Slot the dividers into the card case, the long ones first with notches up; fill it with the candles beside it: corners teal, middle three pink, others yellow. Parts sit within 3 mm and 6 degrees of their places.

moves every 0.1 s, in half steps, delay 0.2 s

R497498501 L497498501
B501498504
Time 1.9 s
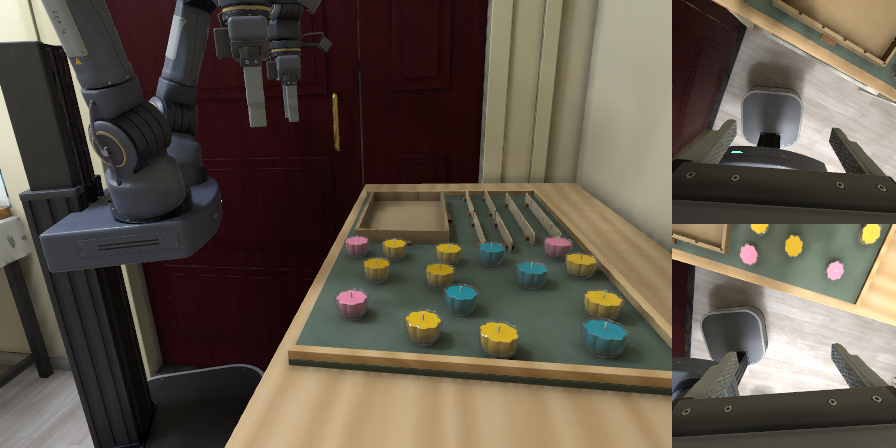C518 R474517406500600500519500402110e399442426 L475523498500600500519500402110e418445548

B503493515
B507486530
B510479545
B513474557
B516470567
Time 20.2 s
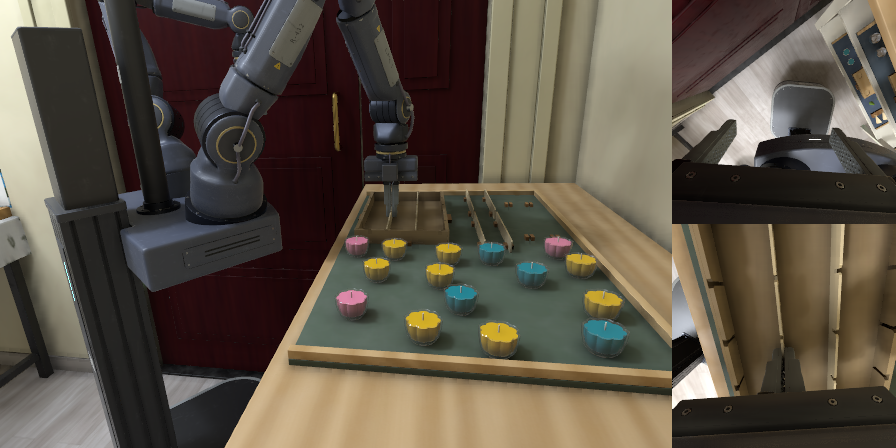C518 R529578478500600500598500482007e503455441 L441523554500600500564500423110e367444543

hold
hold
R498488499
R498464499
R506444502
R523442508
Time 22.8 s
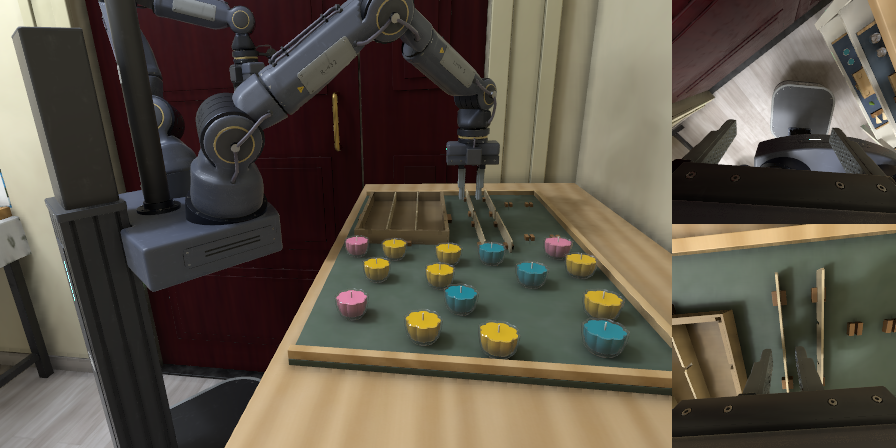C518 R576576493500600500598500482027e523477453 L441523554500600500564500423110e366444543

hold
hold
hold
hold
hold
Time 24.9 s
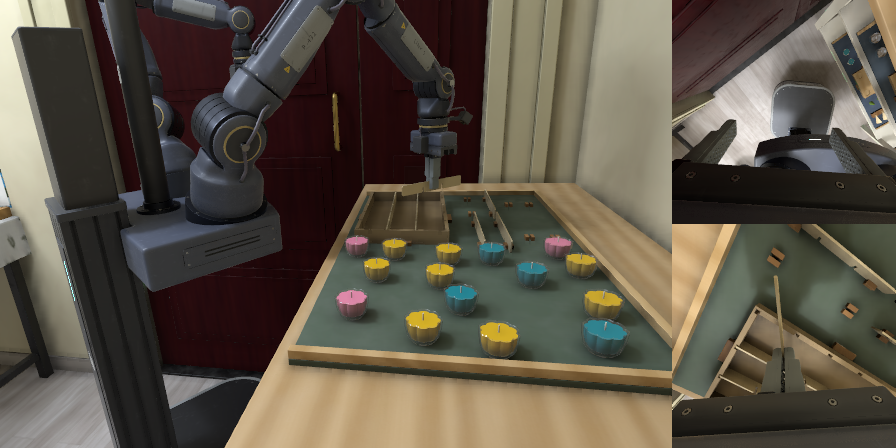C518 R552568496500600500533500406002e505458457 L441523554500600500564500423110e367444543

R452508505500556500500
R468508502500540500500
R483506501500522500500
R492502499
hold
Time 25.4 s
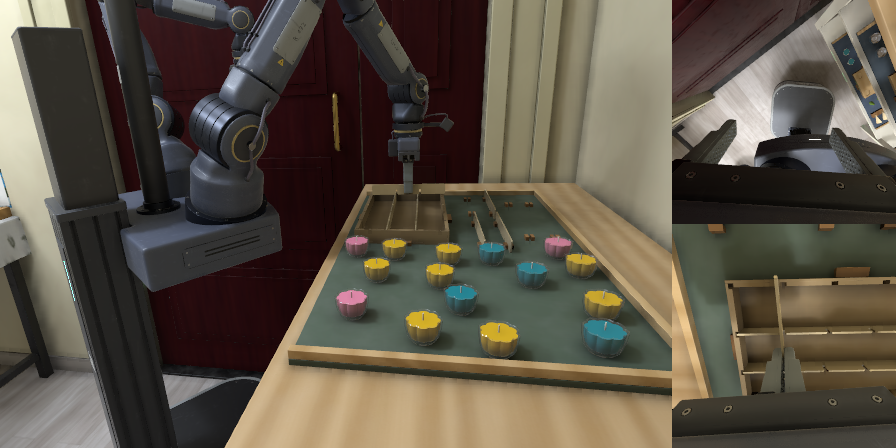C518 R540570497500600500483500401002e499455461 L441523554500600500564500423110e367444543

hold
hold
hold
R501500498
hold
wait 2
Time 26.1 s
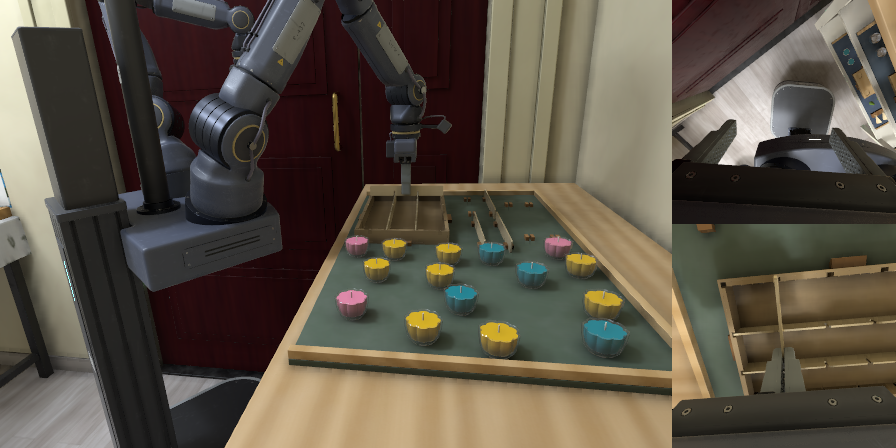C518 R540570497500600500482500402002e500455461 L441523554500600500564500423110e367444543

R498500499
R496502499
R496506499
R498510499
R498510499
R498510499
R498510499
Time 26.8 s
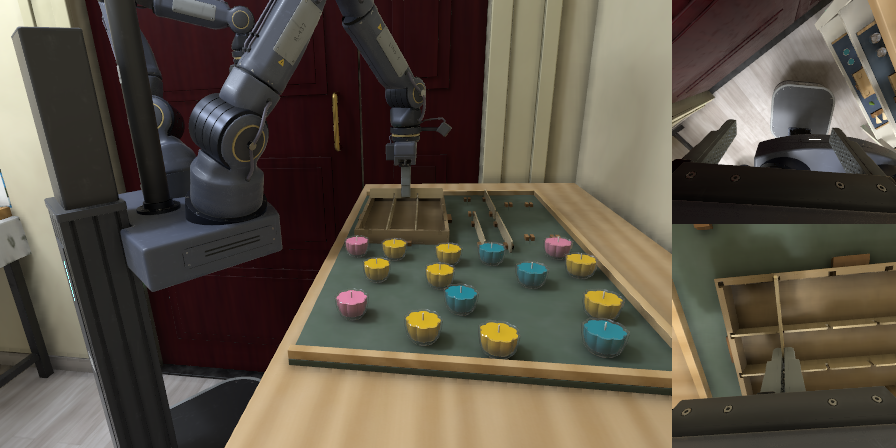C518 R540572497500600500482500402002e500456462 L441523554500600500564500423110e367444543

R498512499
R498510499
R499510497
R499510497
R498512499
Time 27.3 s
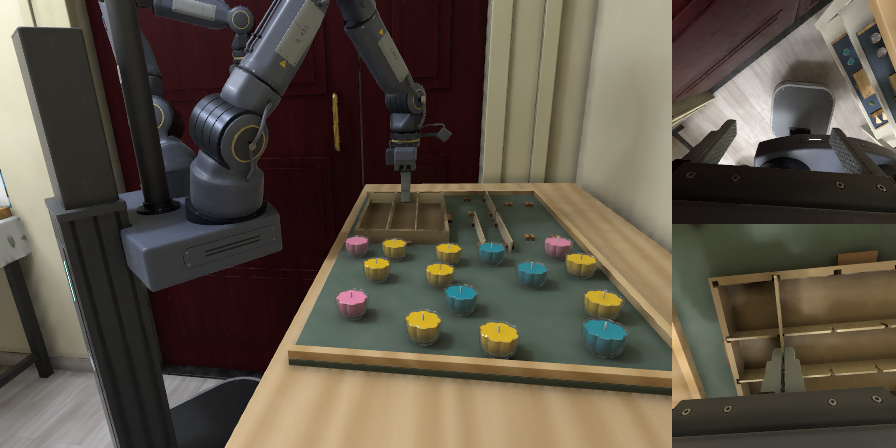C518 R540575497500600500482500402002e502457463 L441523554500600500564500423110e367444543

R498514499
R498512499
hold
R499504497
hold
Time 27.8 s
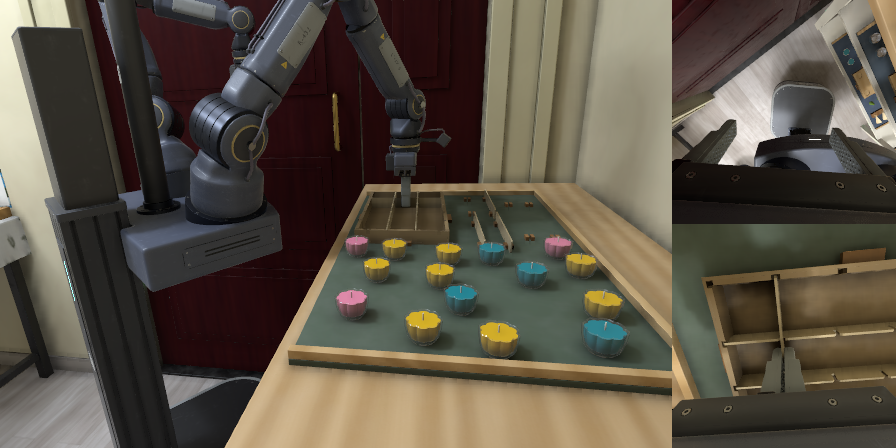C518 R539578497500600500482500402002e503458464 L441523554500600500564500423110e367444543

hold
R498500499
hold
hold
hold
R498498499
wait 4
R499498497500500500525
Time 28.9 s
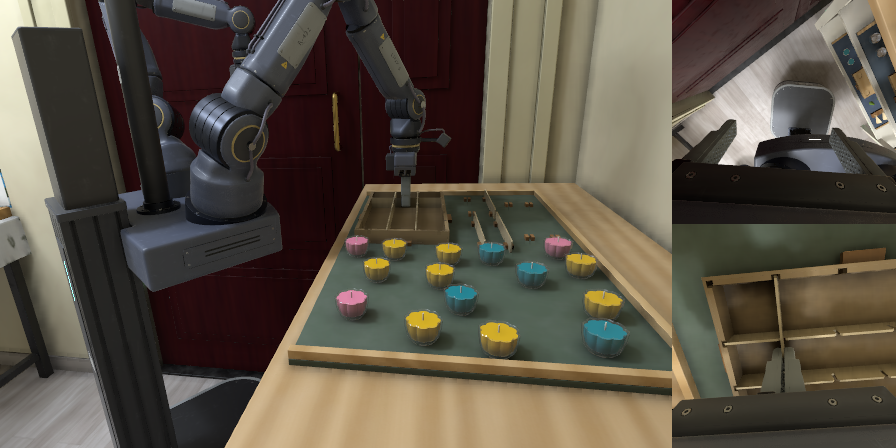C518 R539578497500600500482500402002e503458464 L441523554500600500564500423110e367444543

hold
hold
R498500499
hold
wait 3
R498482499
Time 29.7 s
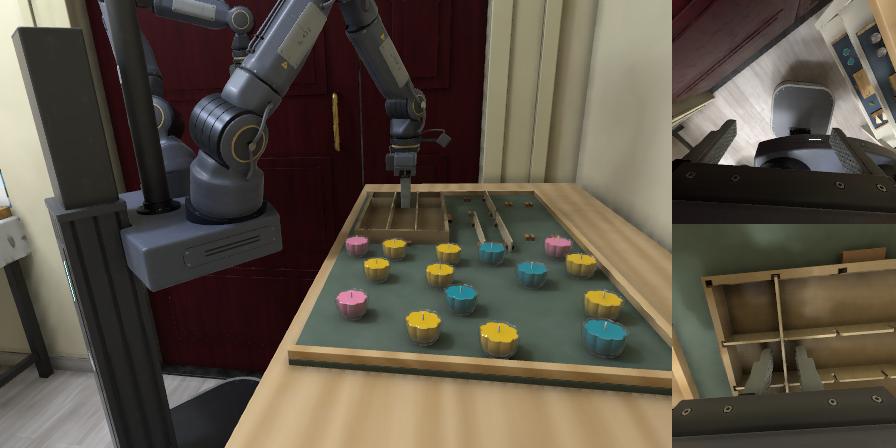C518 R539578497500600499482499402027e503458464 L441523554500600500564500423110e366444543

R499454497
R508438496502494501500
R521444494502480501500
R539460492500462500500
R556474490500444500500
R572484487500432500500
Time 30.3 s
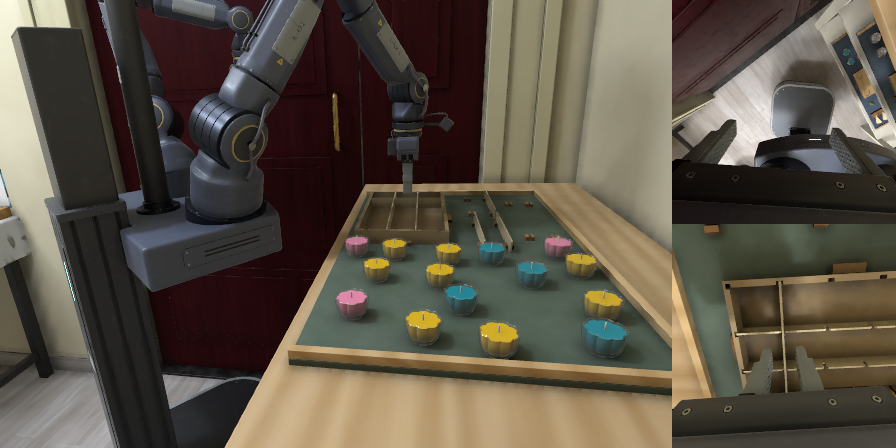C518 R542567497500600500491500400027e500454458 L441523554500600500564500423110e367444543

R579494485500426500500
R577502484500424500500
R579506485501422498500
R577510484501424498500
R579512485501422498500
